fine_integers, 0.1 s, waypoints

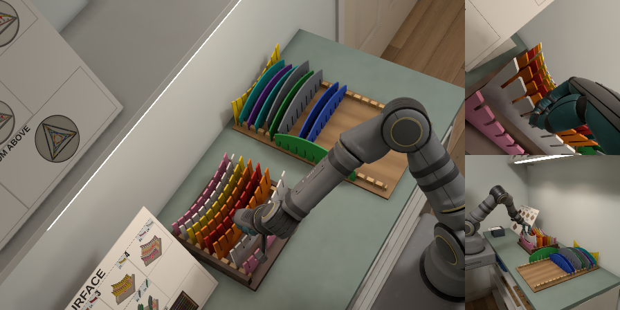R 500 140 112, 1 -12 -99, 100 -4 2, 0, tips 14 33 105, 19 44 105, 4 45 105. Base. Camera 10 623 1453, 40 -40 -83, -83 -55 -14
50048,13971,11150,21987,21024,-1181,0,1362,3260,10492,1923,4374,10532,372,4502,10496,0,0,0

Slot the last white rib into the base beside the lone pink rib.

49995,13925,10312,21848,21048,-1171,94,1537,4740,9924,1737,3473,10153,365,4023,10264,5,0,-1
